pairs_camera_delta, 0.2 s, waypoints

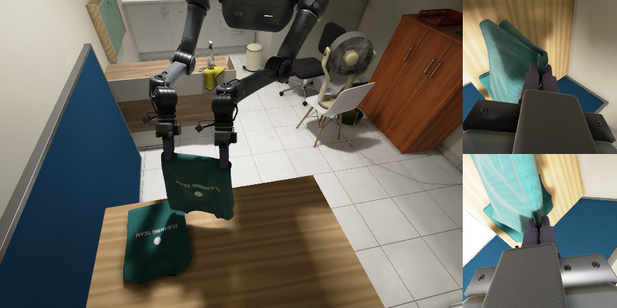R -231 5 830, 1 98 21, -14 21 -97, 7. L -25 35 810, 1 98 22, -15 22 -96, 9. Base. Camera 1838, 1 -67 -75

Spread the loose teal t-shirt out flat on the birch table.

R: position x=-2 y=+0 z=-1 rotation rx=+0.2 ry=-0.4 rz=+0.1 grip=-2 | L: position x=-1 y=+1 z=-1 rotation rx=+0.2 ry=+0.5 rz=+0.4 grip=-3 | base forward=+4 left=-18 turn_left=+0.9
